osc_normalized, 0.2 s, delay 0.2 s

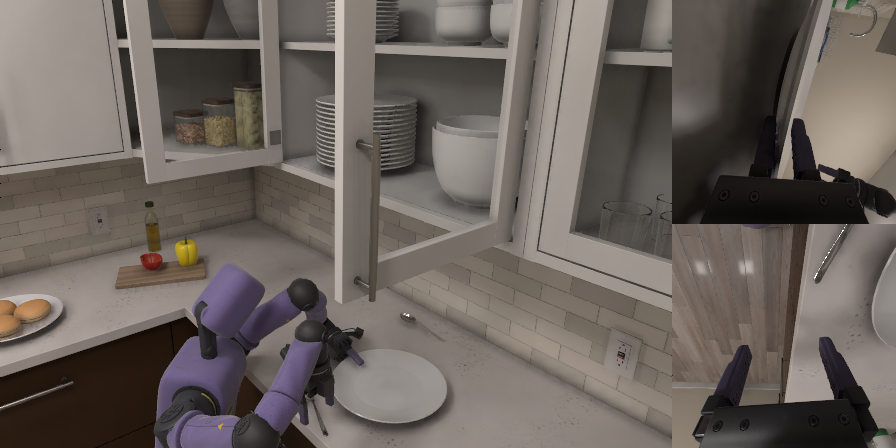R 336 -89 124, 6 -4 -100, 56 83 0, 68. L 400 224 22, 73 -62 -29, 22 -18 96, 15. Camera 487 -985 878, -12 93 -34, 99 12 0

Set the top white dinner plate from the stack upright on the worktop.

[-0.005, 0.003, 0.002, 0.000, 0.000, 0.000, -1.00, -0.148, 0.137, 0.051, -0.003, -0.002, 0.000, 0.23]
